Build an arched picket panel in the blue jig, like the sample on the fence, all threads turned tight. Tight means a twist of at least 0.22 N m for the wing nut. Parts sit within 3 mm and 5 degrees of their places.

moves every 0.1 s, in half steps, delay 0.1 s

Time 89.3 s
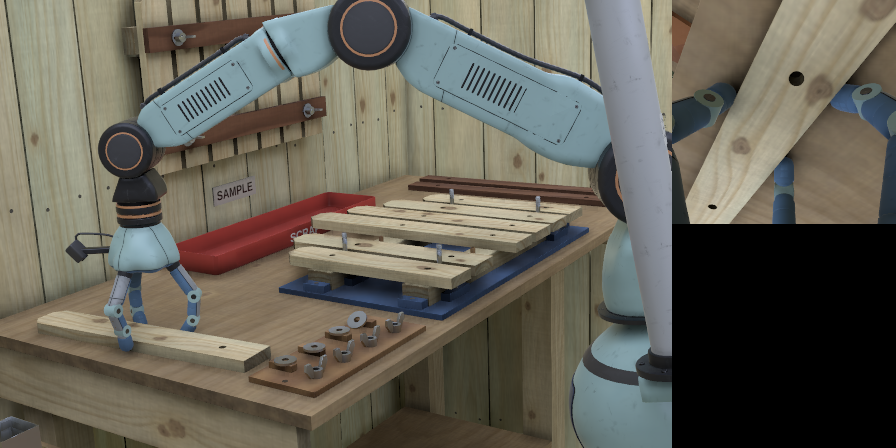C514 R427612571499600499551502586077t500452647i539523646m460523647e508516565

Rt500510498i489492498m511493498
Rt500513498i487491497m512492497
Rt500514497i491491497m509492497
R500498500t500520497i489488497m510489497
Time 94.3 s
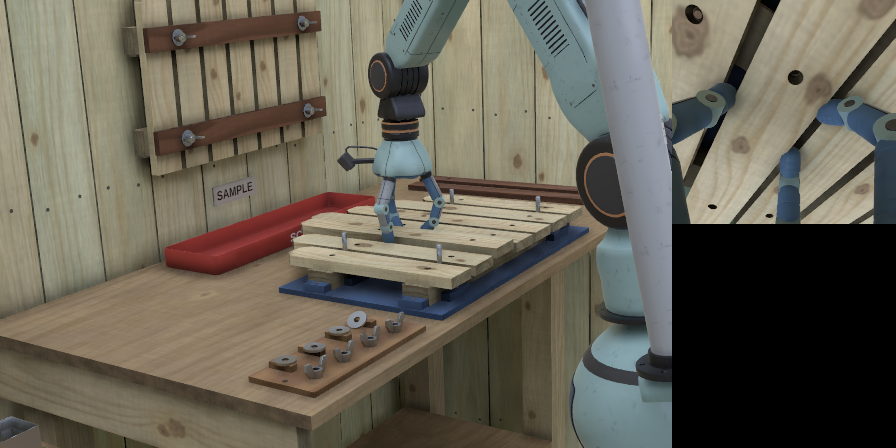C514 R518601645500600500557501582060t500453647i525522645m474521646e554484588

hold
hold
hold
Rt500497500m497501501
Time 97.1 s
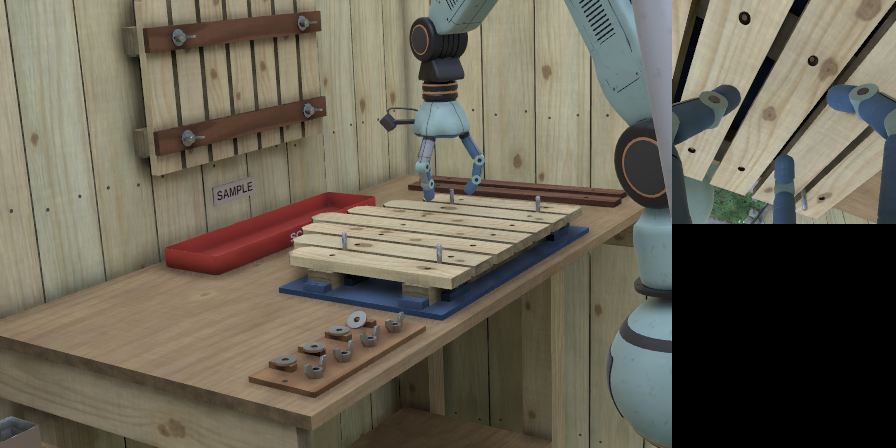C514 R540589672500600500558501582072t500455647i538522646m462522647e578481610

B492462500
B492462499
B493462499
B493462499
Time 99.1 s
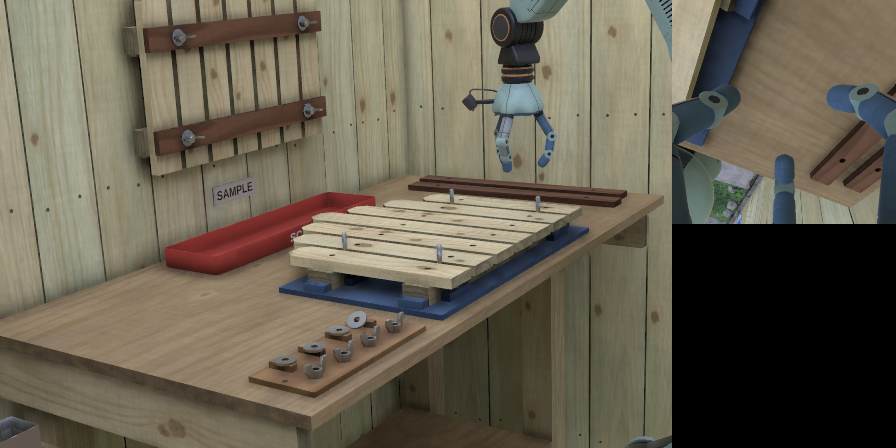C514 R578589719499600499558501581072t500455647i538522646m462522647e615481656

hold
hold
hold
R502500524i499500500m500499500
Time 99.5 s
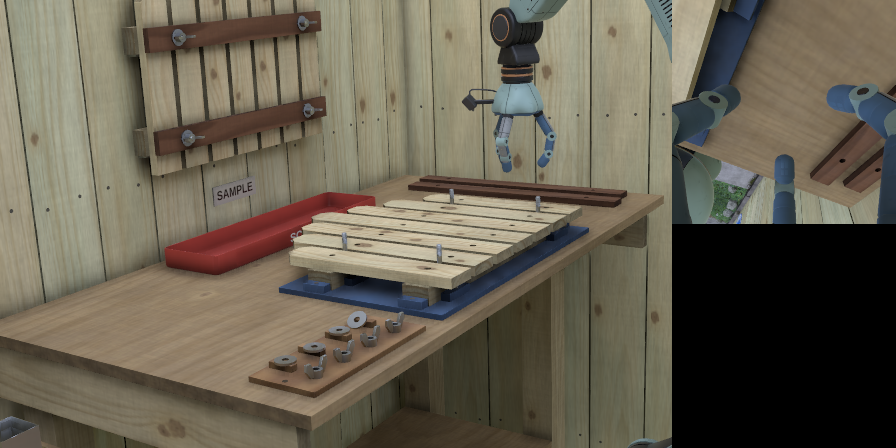C514 R578589719499600500558501581072t500455647i538522646m462522647e615481656

R504500548t500504499i495497499m505497499
R507502574t500501500i499500500m500499500
R509502590500498500500t500501500
R510502606
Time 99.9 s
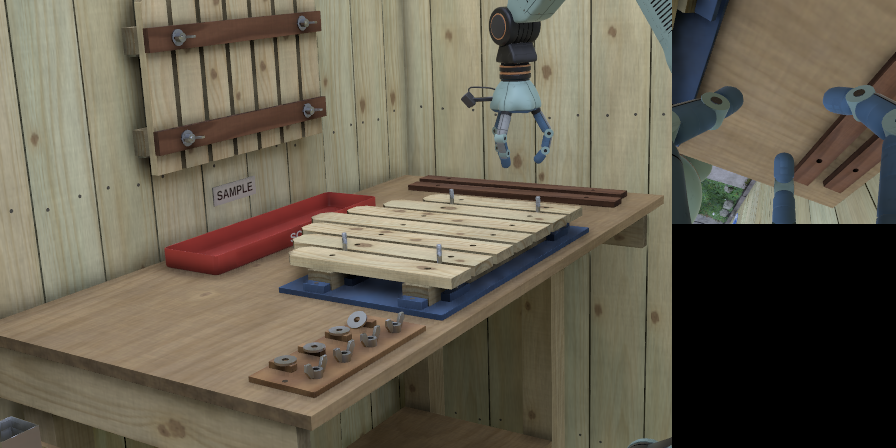C514 R579589734500600499558501582069t500457646i536521646m464521646e613486666

R510506614502498500500m499501500
R508524614
R508542602
R508556578
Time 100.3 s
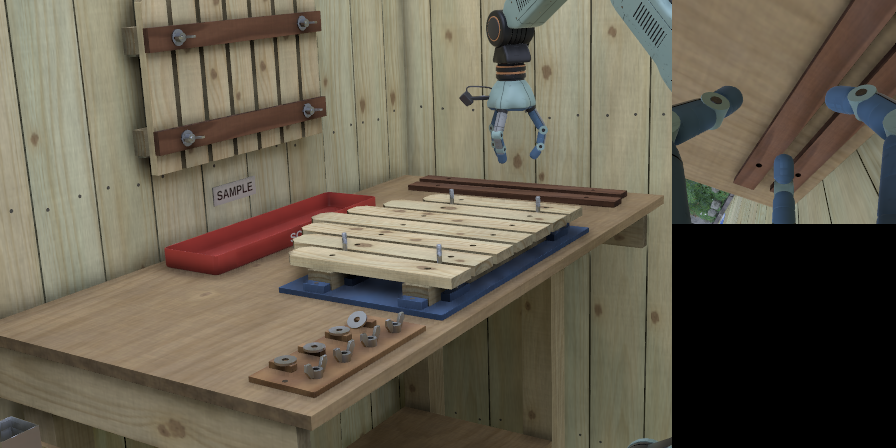C514 R581594758500600499557501582070t500457647i537522646m463522647e611500684

R506564552
R502556528
R499544512502498500500
R500524502
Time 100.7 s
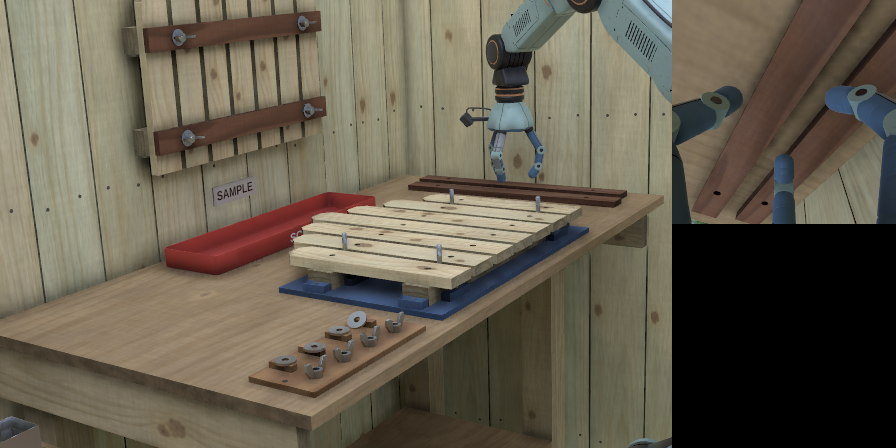C514 R581606766500600499556501583070t500457647i537522646m463522647e609509692

hold
hold
hold
R500512500
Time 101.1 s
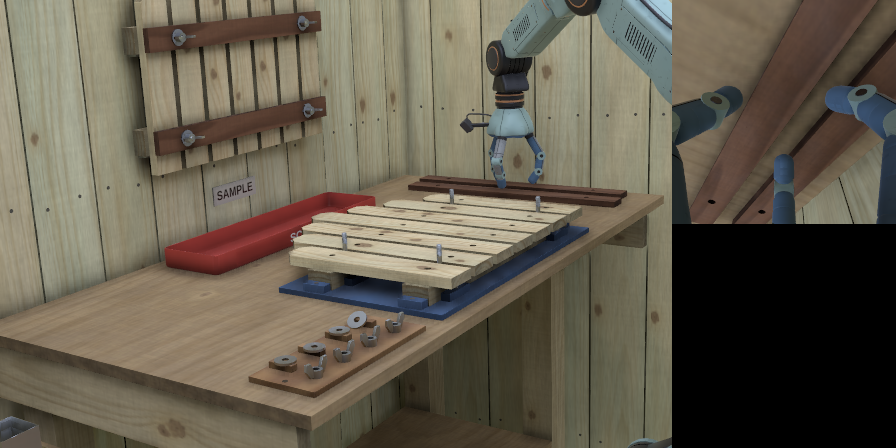C514 R581607765500600500556500583070t500457647i537522646m463522647e609509692

R500526500
R500530498
R502524498
R502514500
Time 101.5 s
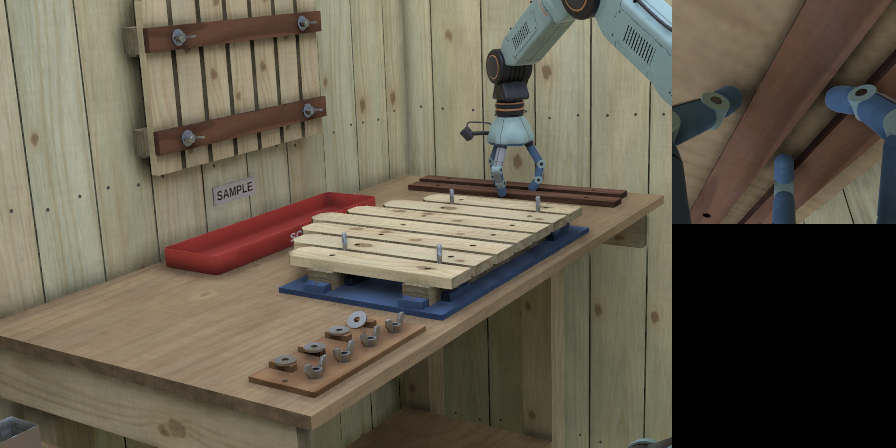C514 R581612765500600500556500583070t500457647i537522646m463522647e609511693

hold
R500502500t500505500i496498500m504498500
hold
Rt500505500i496498500m504498500
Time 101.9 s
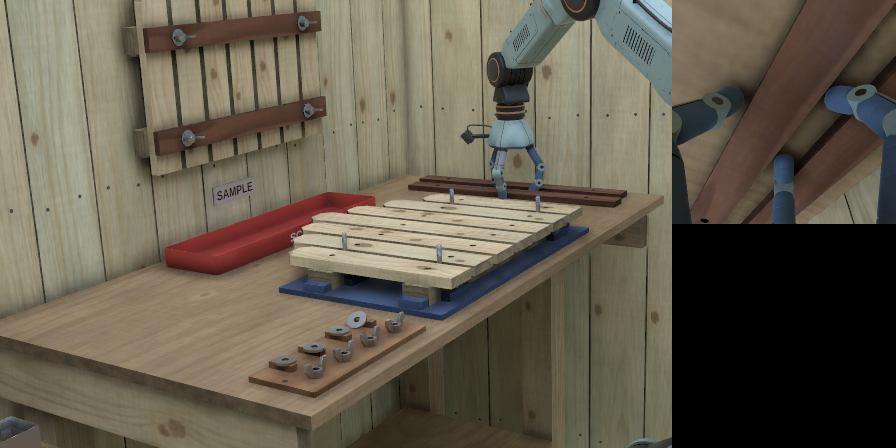C514 R581613765500600500556500583065t500461647i535521646m464521646e609511693

Rt500504500i496498500m504498500
Ri496498500m504498500
Rt500503499i496498499m504498499
Rt500506498i493496498m508496498
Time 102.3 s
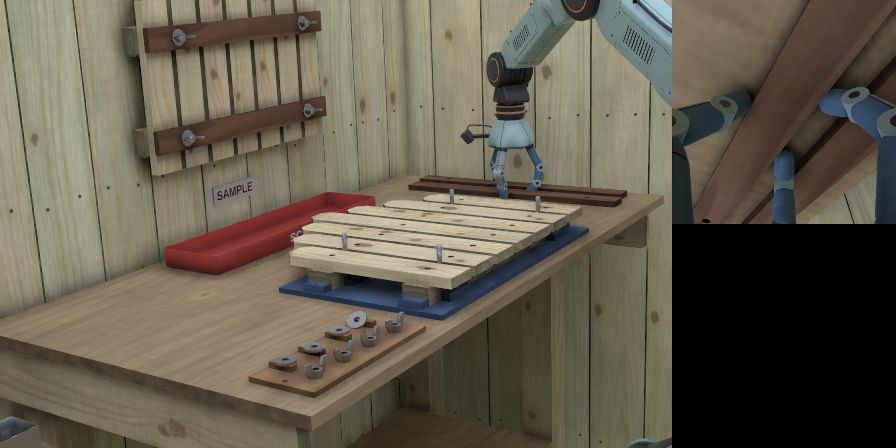C514 R581613765500600500556500583058t500464646i532519646m468519646e609511693

Rt500509498i489493497m511493497
Rt500508498
Rt500511498i491493498m508493498
Rt500513497i494493498m506493498
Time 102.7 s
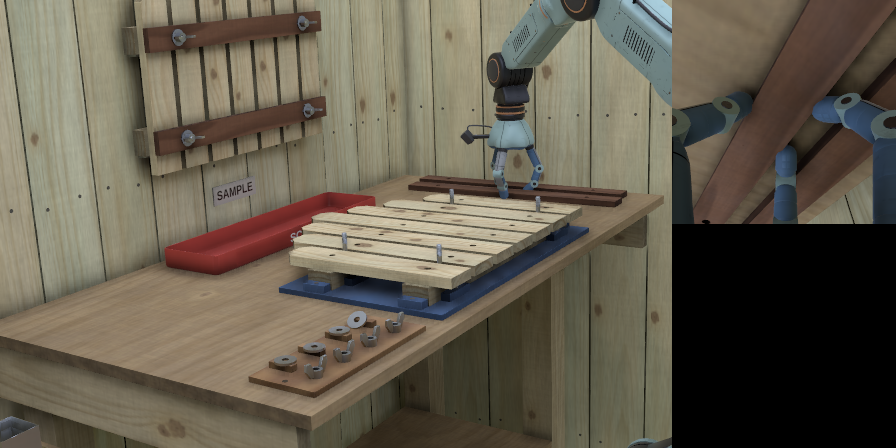C514 R581613765500600500556500583047t500465646i525517645m475517645e609511693

R500498500i496492498m504493498
R500494500t500511497m503492498
R500480500
R500462500i498491498m503491498
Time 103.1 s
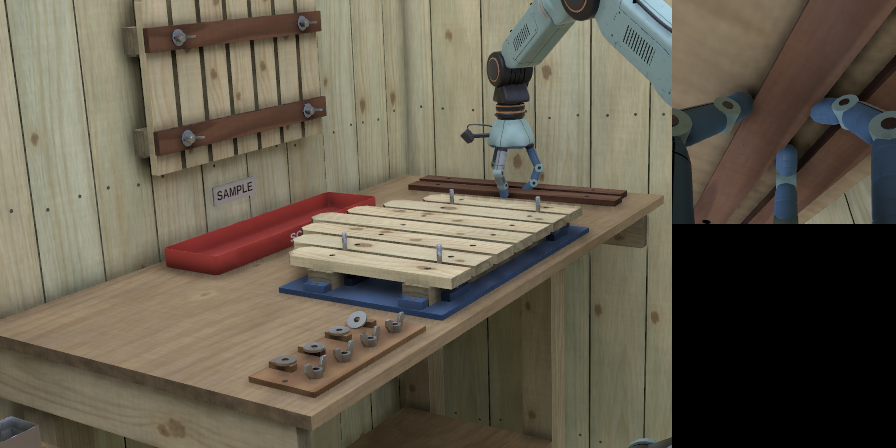C514 R581611765500600500556500583046t500466646i524517645m475517645e609510693

R496438494502498500500
R489420487500494500500
R477418466500486500500i498491499m502491499
R464426445500476500500
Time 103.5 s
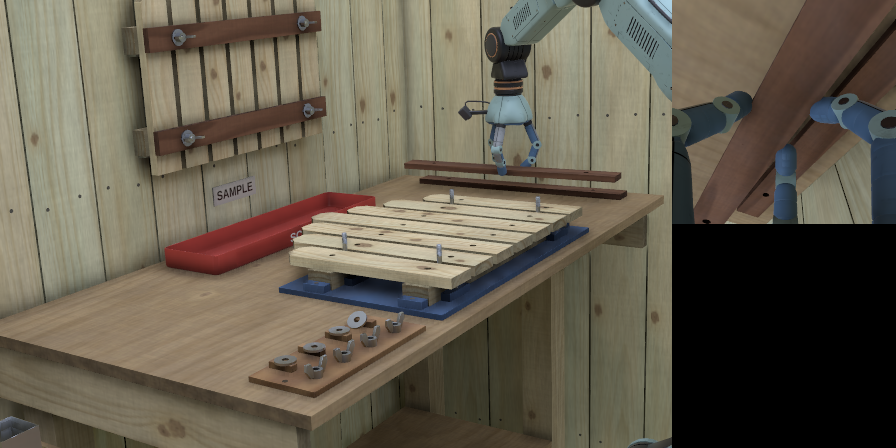C514 R579595762500600501552500586046t500465647i524516645m476516645e610503686

R453444429498468500500i493494498m506494498
R448464422498464500500
R446482418498464500500
R446494418498464500500
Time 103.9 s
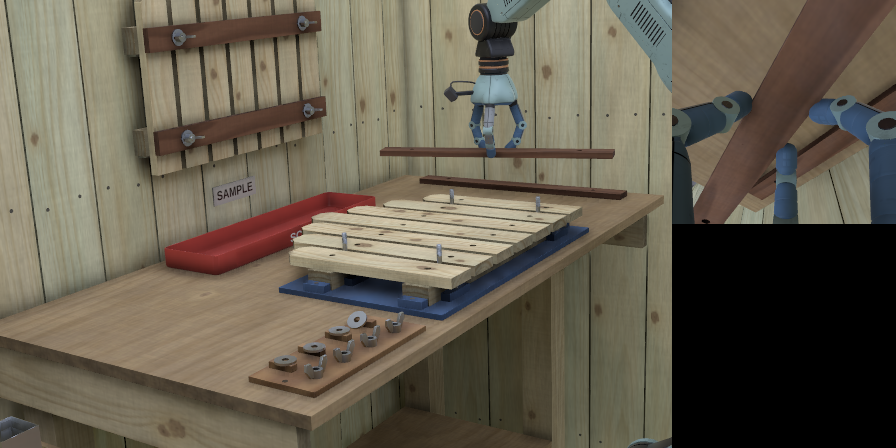C514 R568587745500600500528500596045t500465647i522517645m477516645e608494674

R446498416498464500500t500512497i497493498
R446498418498464500500
R446498418498462500500
R448500420498464500500
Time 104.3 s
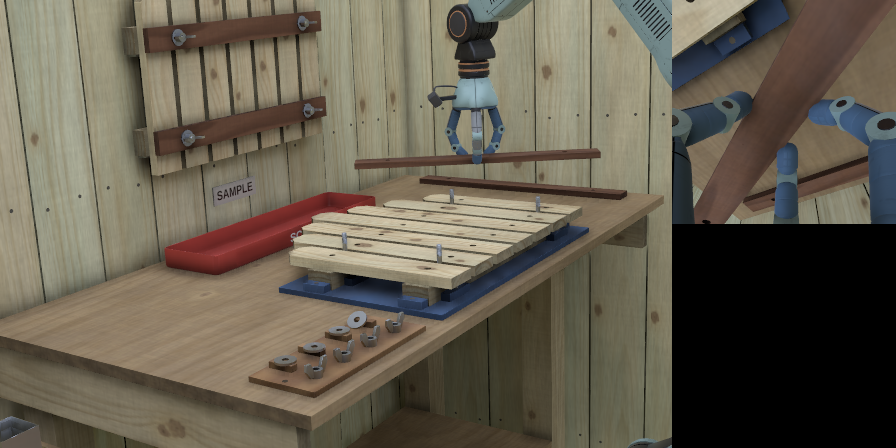C514 R557587726500600500500500600044t500465647i522517645m477517645e605489665

R446500416498464502500i497492498m504492498
R446500416498462502500
R446498418498462500500
R446498418498464500500
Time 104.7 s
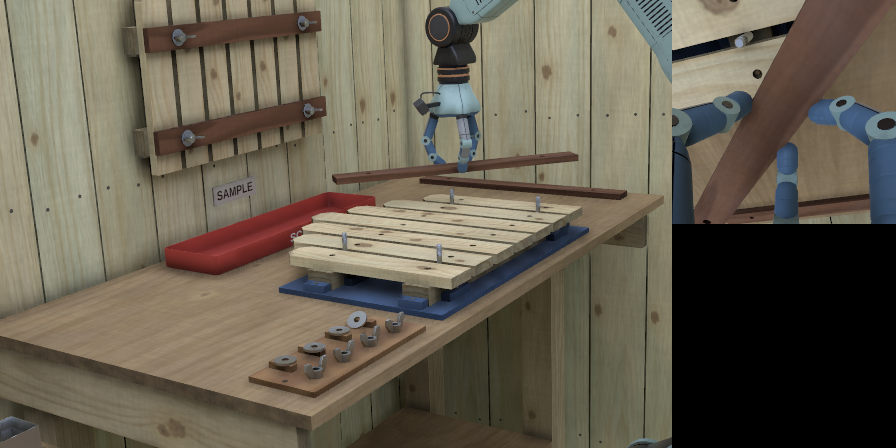C514 R545587707500600499471501596044t500465647i522516645m478516645e603487657

R448500418498464500500
R448500418500464500500m502492498
R446500418498464500500
R446500418498464500500
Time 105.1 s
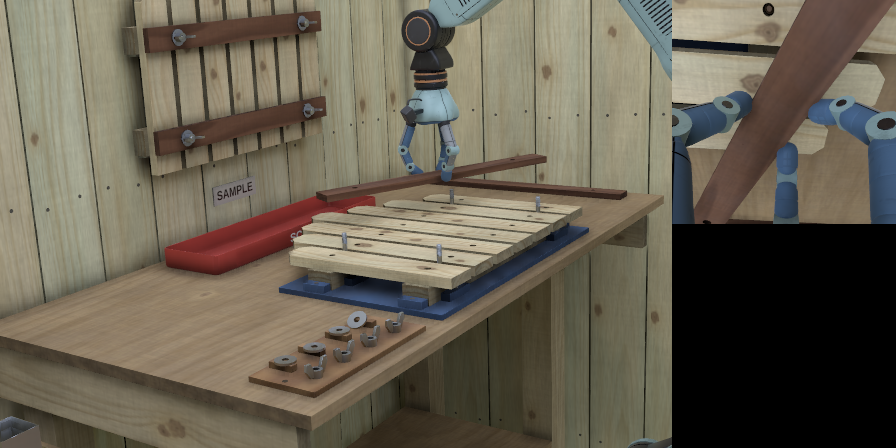C514 R533587689501600499446501584044t500465647i522516645m477516645e600486651

R446500418498464500500i495494497m505494497
R446498418498464500500
R450500423498466500500
R457504431498468500500
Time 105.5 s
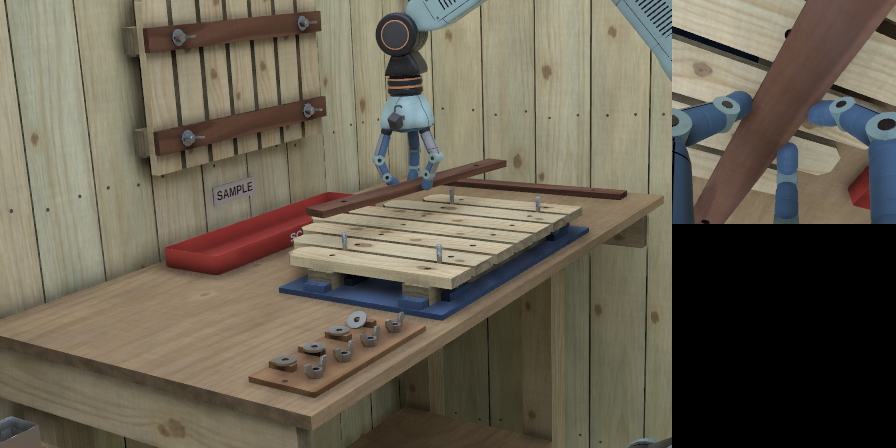C514 R522587671502600499425502567043t500465647i521516644m478516644e594488646

R468516452498478502500
R484524473500488502500
R493518488
hold
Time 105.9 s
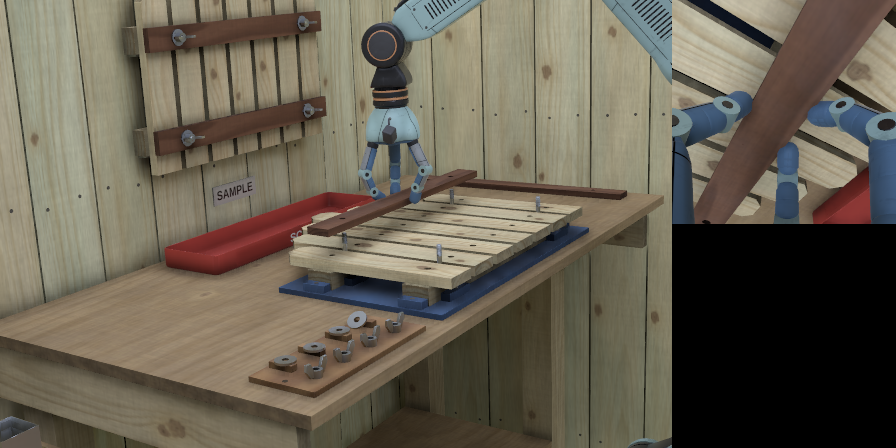C514 R517591664501600499418501557043t500465647i521516644m479516644e591490644

hold
hold
R502502500498500498500
R502506500496500494500
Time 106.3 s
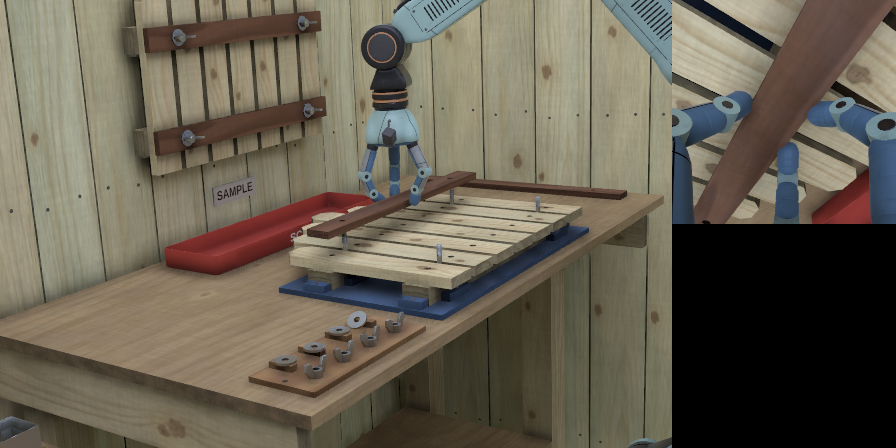C514 R517591664502600498418502557043t500465647i521516644m479516644e591490644

R502510500493502492500
R502508500
R502506500
R500504502
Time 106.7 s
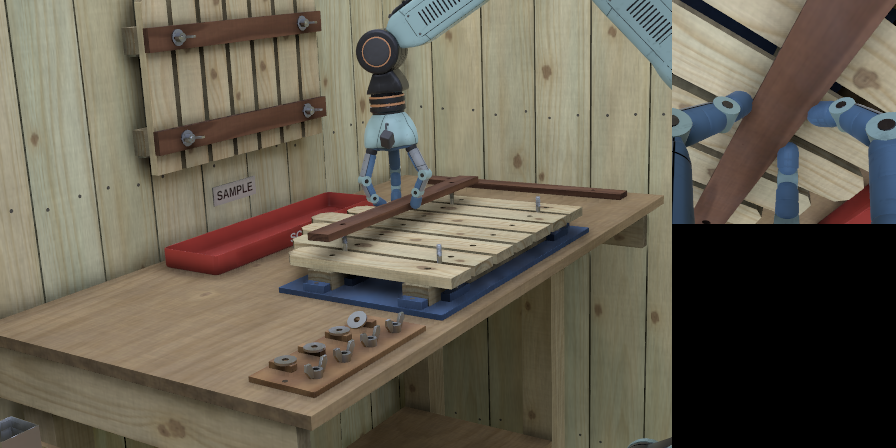C514 R517593664505600496419506558043t500465647i521516644m479516644e589492645

R496504504
R496504502
R500506498
R502508498
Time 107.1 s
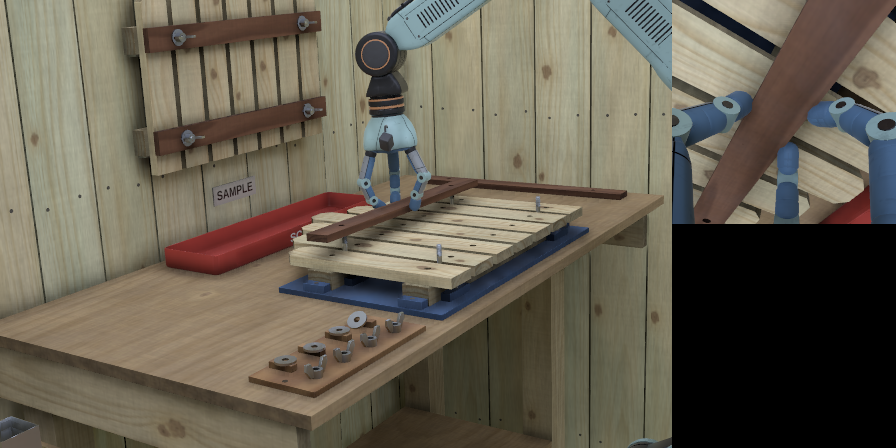C514 R517594664505600496419506558043t500465647i521517644m479516644e588493646

R502510500
R500512500
R500512500
R500510500
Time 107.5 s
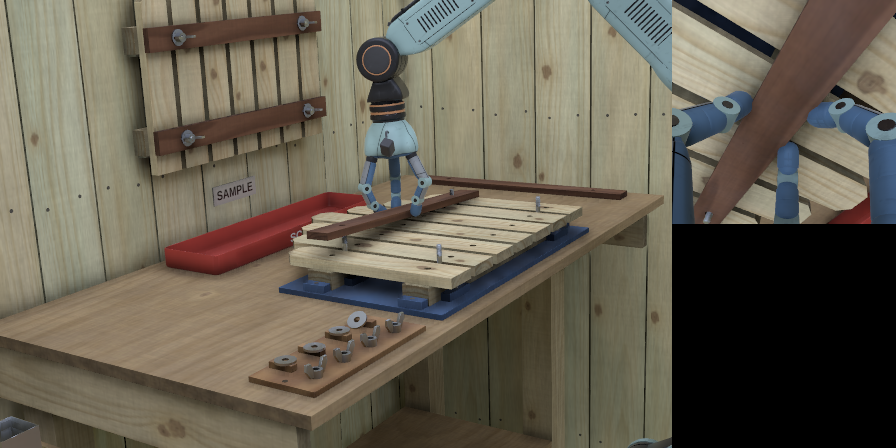C514 R517596664505600496419506558042t500465647i520516644m479516644e587493646

R500514500i499494499m502494499
R500516500
R500518500
hold
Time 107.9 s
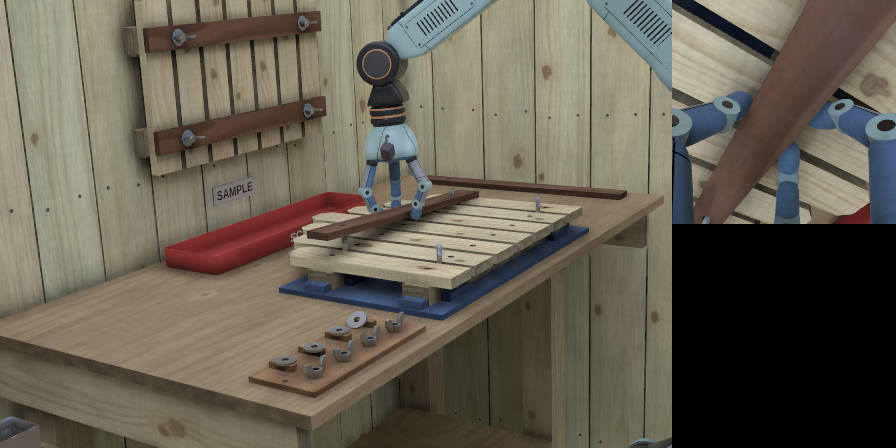C514 R517598664505600496419507558041t500465647i519516643m480516643e587494646

hold
hold
R500496500502500496500
R500484500506500494500i500493500m500494500
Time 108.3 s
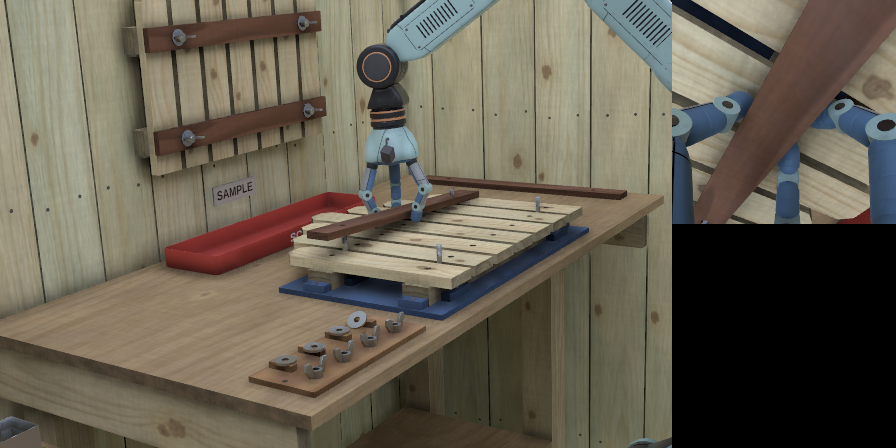C514 R517598664506600496419507558041t500465647i519516643m480516644e586494646

R498476500506500494500
R500476500504500494500
R500486502
R500494500
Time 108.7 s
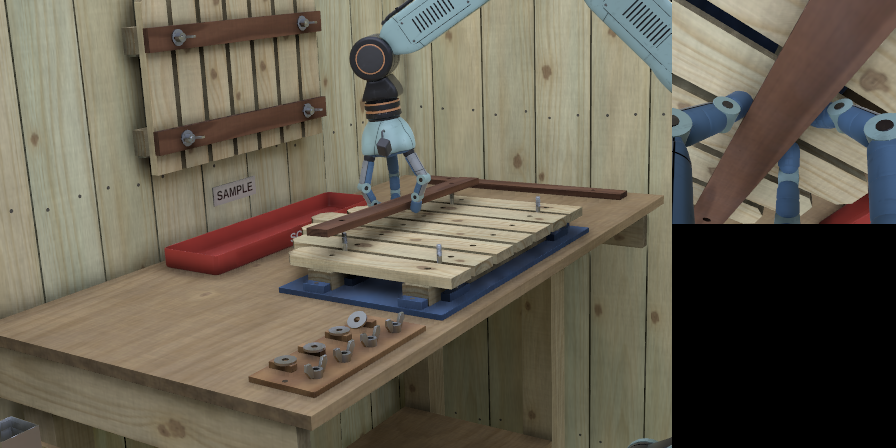C514 R517594664510599499419509558041t500465647i519516644m480516644e586494645

Ri500492499m500493499
hold
R500500500
R500504498502498498500
R502508496504498498500
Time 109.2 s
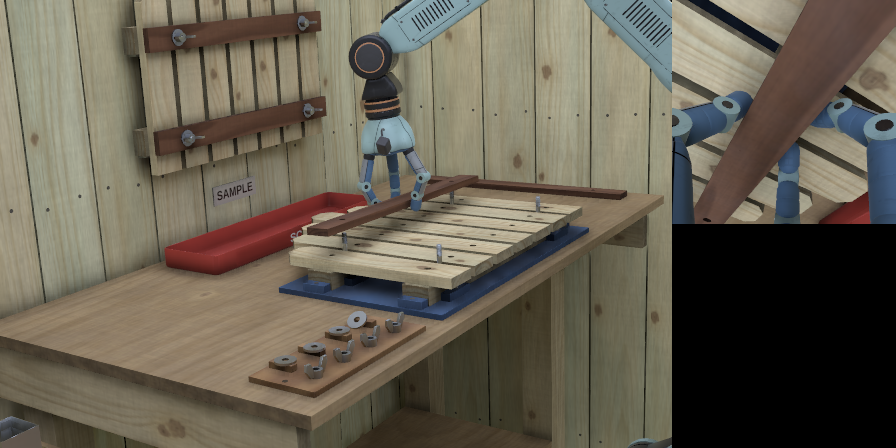C514 R517594664510599499419509558041t500465647i520516644m480516644e586495645

R502508496m499492499
R500504500
R498504502
R496504502
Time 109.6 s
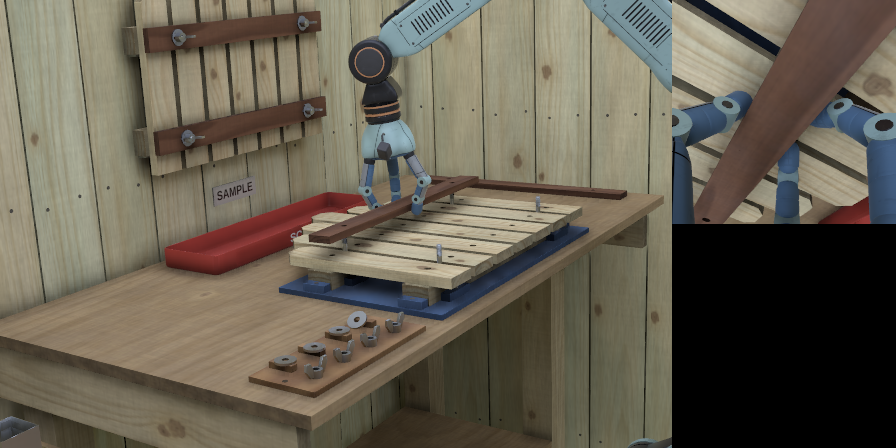C514 R517595664511599501419509558041t500465647i519516644m480516644e585495645

R498506500
R502506500
R502508500
R500510500
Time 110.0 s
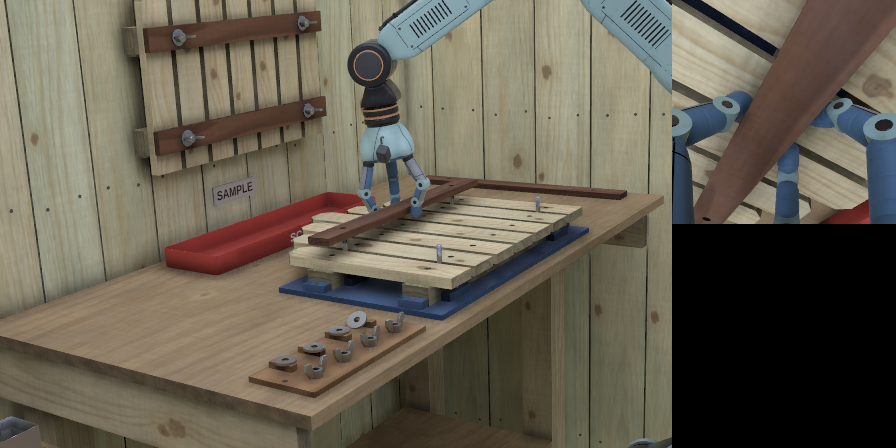C514 R517597664511599501419509558041t500465647i520516644m480516644e585495645

R500512500
R502510500
R500510500
R500510500
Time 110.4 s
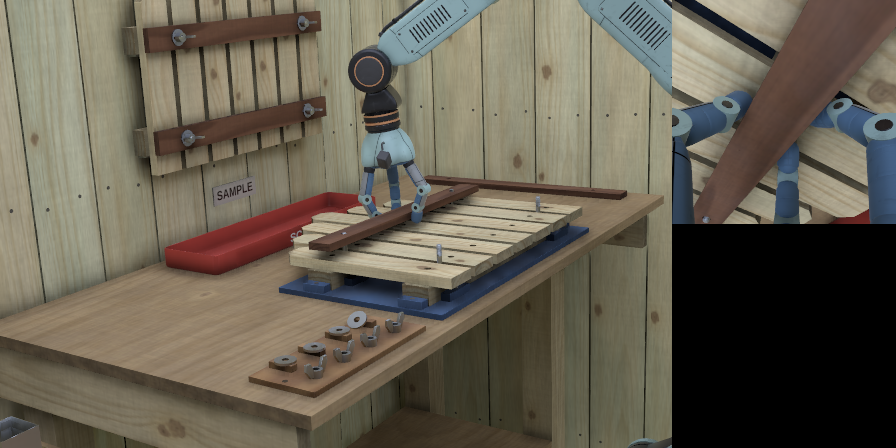C514 R517599664511599501419509558041t500465647i519515644m480516644e584496645

R500512500i502493499m499492499
R500500500500500500500
R500498500500500498500
R500500500
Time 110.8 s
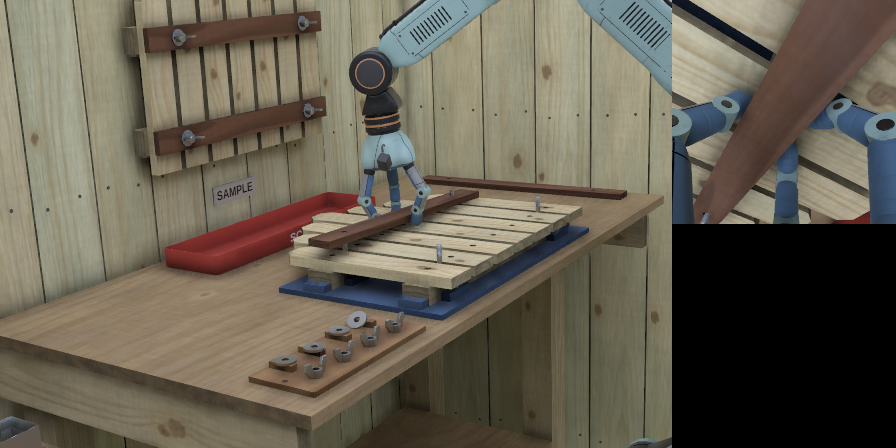C514 R517600664510599501419508558041t500464647i520515643m480515644e584496645

hold
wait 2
R500498500
R500490500502500498500
R500480500504500496500
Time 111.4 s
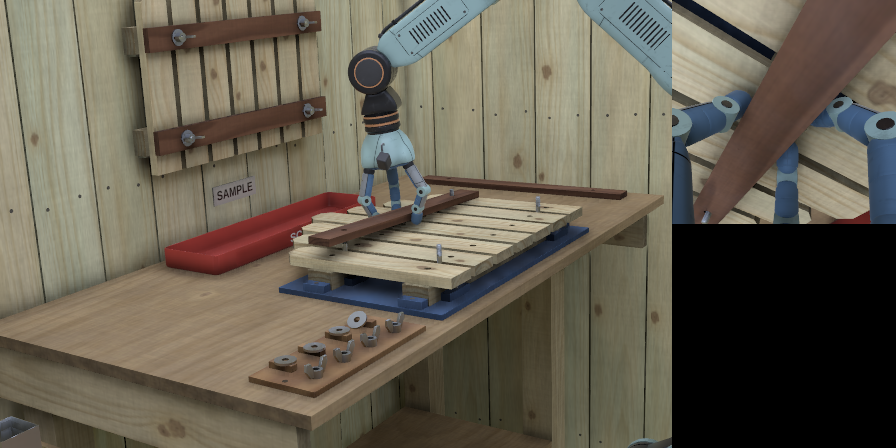C514 R517599664512599502419509558041t500465647i521514644m480515644e584496645

R500474500504500494500
R500476500t500513496i499497500m498491499
R498486500502502496500
R500494500i498500500m499490499
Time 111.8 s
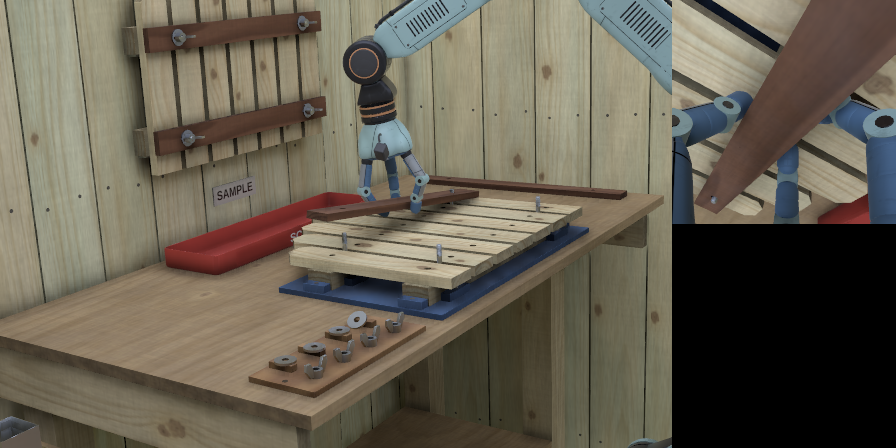C514 R517594664515599504419510558041t500466647i521511644m479516644e584496644

hold
Rm500488498
R500500500
R500504500i498501500
R500510500
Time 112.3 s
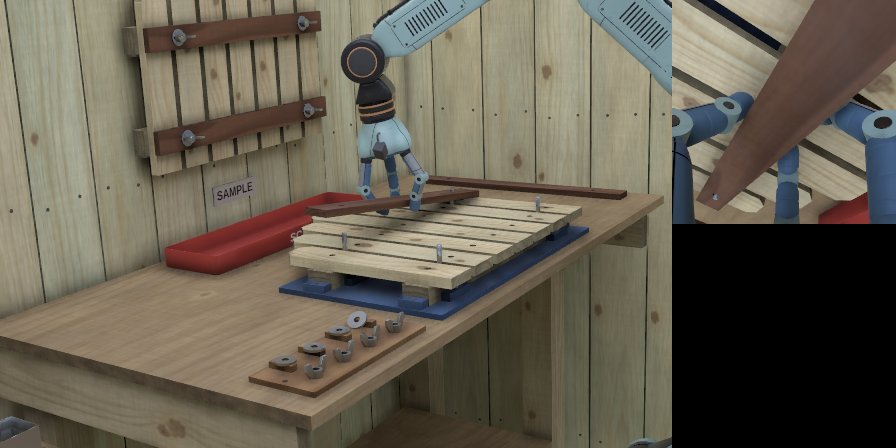C514 R517594664516599504419511558040t500466647i521512644m479517644e583496644

R502512500
R502510500
R502510500
R500512500
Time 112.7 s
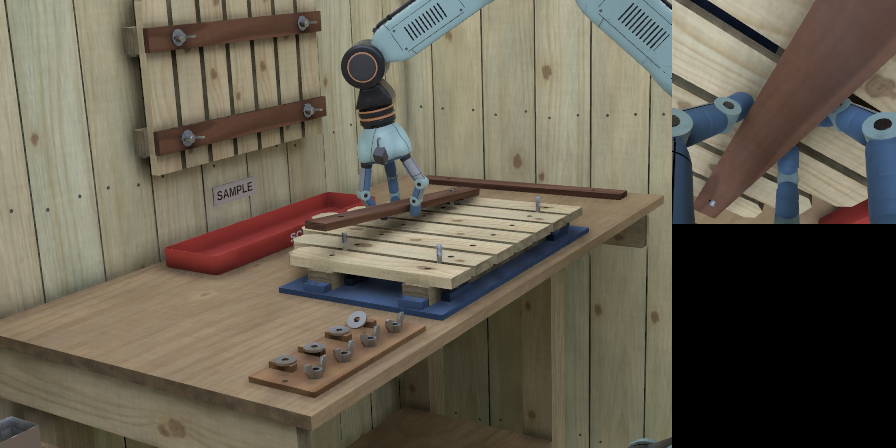C514 R517597664516599504419511558041t500466647i520514645m479516644e583497644

R500512500
R500510500
R502510500
R500498500500500500500
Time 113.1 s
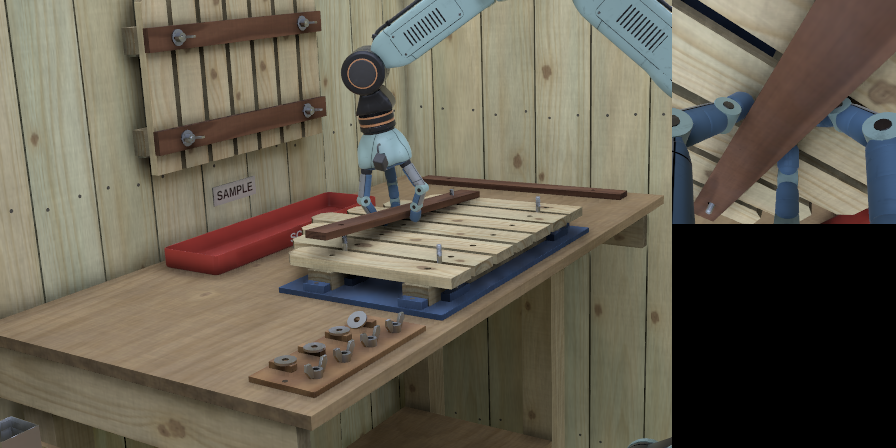C514 R517599664516599504419511558040t500466646i519515644m479516644e582498645

hold
Ri499500499
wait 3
R502500500t500509498m501493499
Rt500503499m500496500
Rt500499500i501500500m499500500
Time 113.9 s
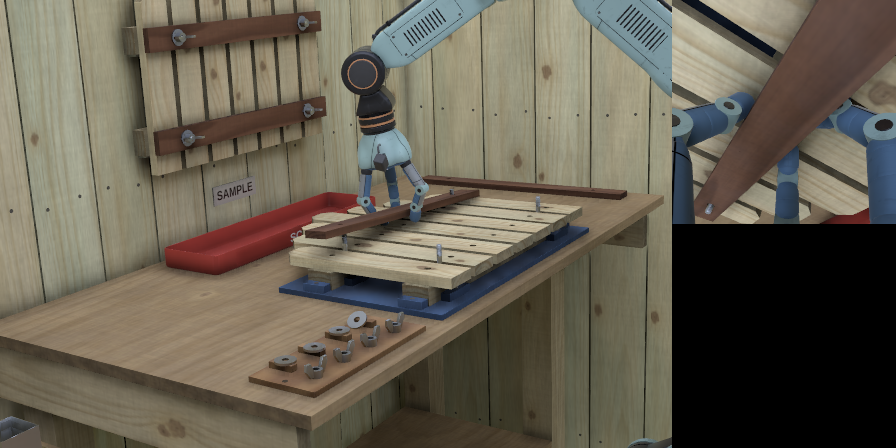C514 R517599664516599504419511557040t500467647i519515644m479517644e582498645

Rt500497500i503501500m497501500
Rt500496500i505503500m495502500
Rt500493500i512505502m489503502
Ri511504502m488503502
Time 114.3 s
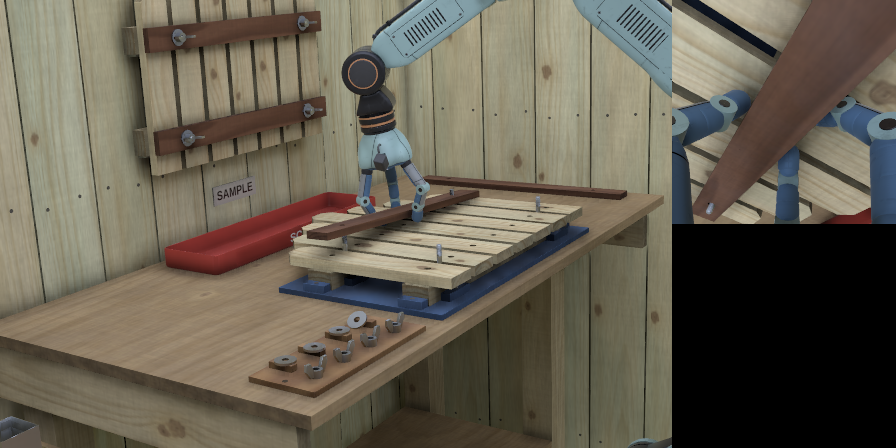C514 R517599664516599504419511558051t500461647i524518644m474519645e582498645

Rt500499500i510502502m492501502
R500500498500500502500t500498500i512504502m494502501
R500496498498500504500i513504502m496501500
R500488500497500508500i513504502m497501500
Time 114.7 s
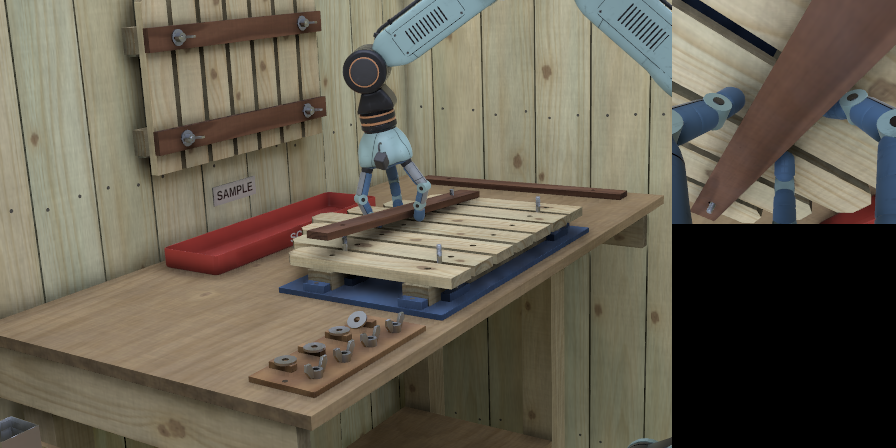C514 R517598664514599503419510558066t500458647i535521646m465521647e583497644

R500478502497500514500i507502501
R502470502497500516500i499500500
R502472500495500516500i496499500
R500480500497498512500
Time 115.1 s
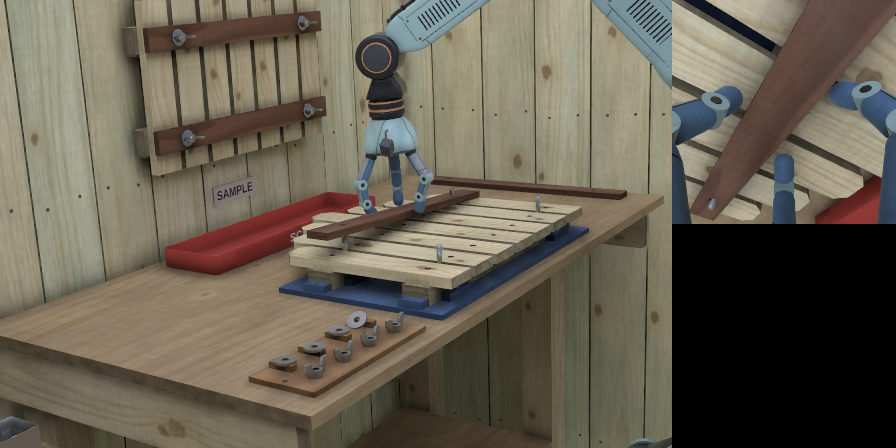C514 R517593664503600500418502558071t500457647i540522647m463521646e590491644

R500490500498500506500
R500496500
hold
hold
R500478502498500502500
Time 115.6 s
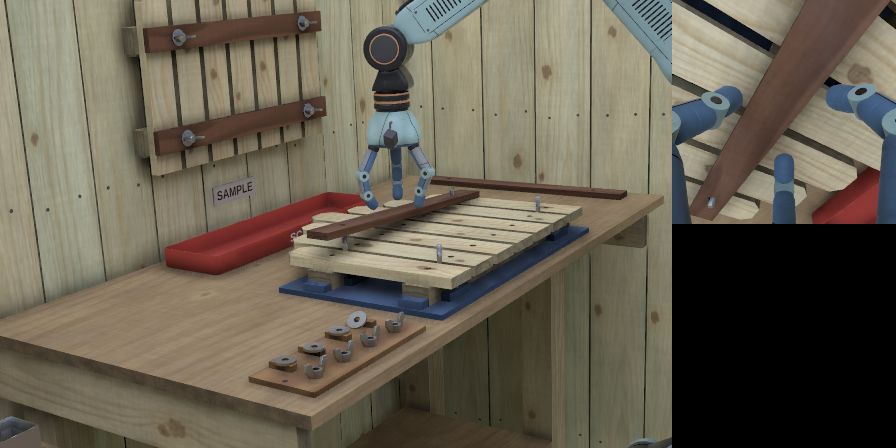C514 R517591664500600500418500558070t500457647i538521647m463521646e591490644

R502460504496500504500
R504482504492502507500
R504516504492502507500
R502520504496502504500
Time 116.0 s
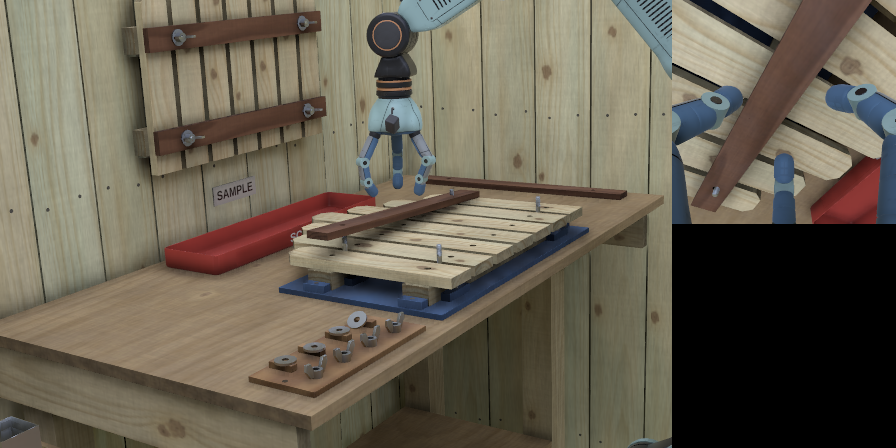C514 R518587664496600496419499558070t500457647i538521647m463521646e594488645

hold
hold
R500514498
R498528498
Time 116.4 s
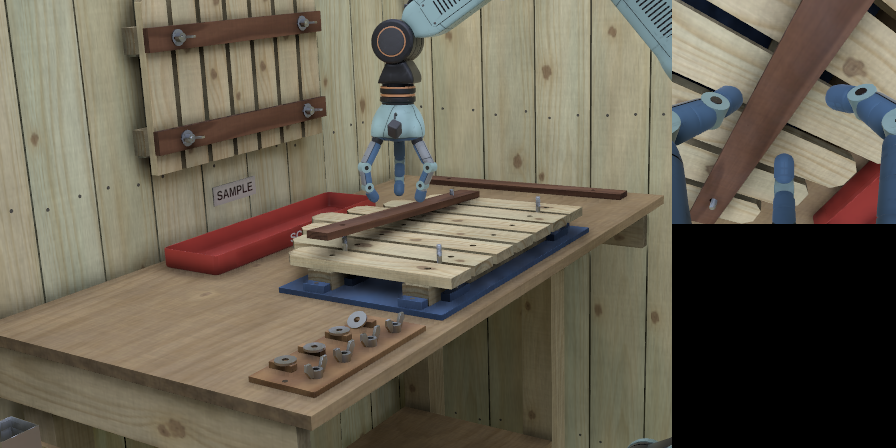C514 R518589665495600495419499559070t500457647i538521647m463521646e594488645

R498532498
R500526498
R500516498
hold
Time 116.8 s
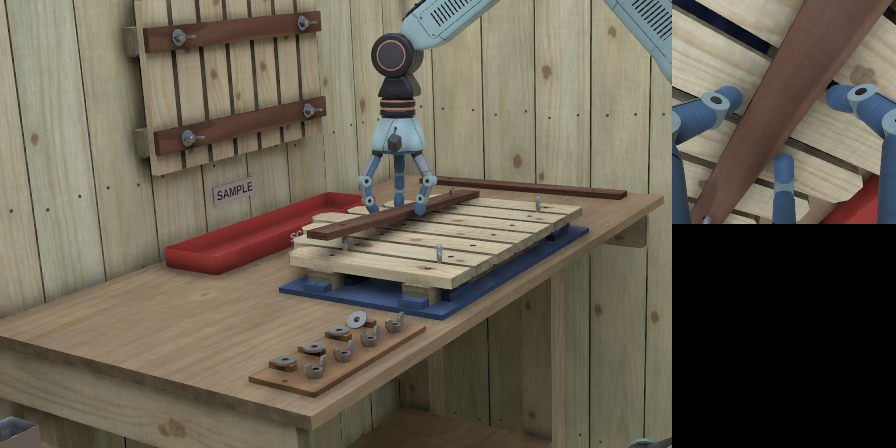C514 R517596664495600495419499559070t500457647i538521647m463521646e592490646

hold
Rt500505500i495497499m504497500
hold
Rt500505500i495498500m504498500
